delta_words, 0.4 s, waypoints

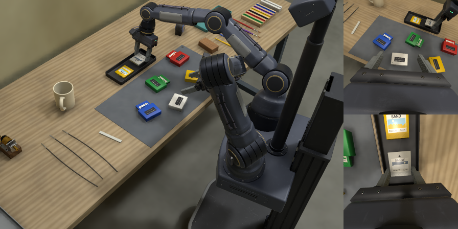R -55 1312 1603, -13 98 -16, -78 0 63, 56. L 144 1203 1315, -71 65 26, 34 0 94, 97. Base. Camera 1340, 5 73 69, 100 -6 0

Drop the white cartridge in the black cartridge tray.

R right 1 down 10 tipaway 0 open 15 L right 0 B500500500
